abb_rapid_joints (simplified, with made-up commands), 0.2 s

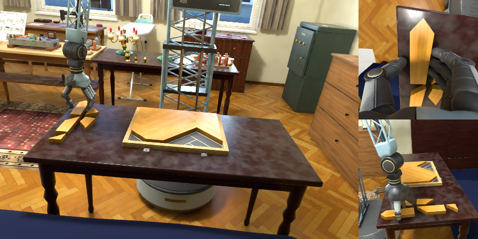R joints 68 80 11 90 132 -14 66, 394 -541 33, 0 0 -100, -8 100 0, 59, tips 0 -42 176, 30 40 178, 0 40 178, -30 40 178. Torso joints 822. Camera 1653 -26 612, -90 0 -43, -4 100 8
MoveAbsJ [68.1,79.7,11.2,90.3,132.5,-14.3,66.0], v10, fine, tool0;
g_MoveTo 58.6;
Set_thumb [0.0,-42.2,175.8];
Set_index [30.3,40.1,178.2];
Set_middle [0.0,39.7,177.8];
Set_ring [-30.3,39.6,177.7];
Set_torso [822.4];

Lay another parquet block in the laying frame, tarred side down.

MoveAbsJ [68.4,79.9,11.4,89.7,132.4,-14.6,65.8], v20, fine, tool0;
g_MoveTo 59.1;
Set_thumb [0.0,-42.6,175.8];
Set_index [30.3,40.5,178.2];
Set_middle [0.0,39.1,177.8];
Set_ring [-30.3,39.1,177.7];
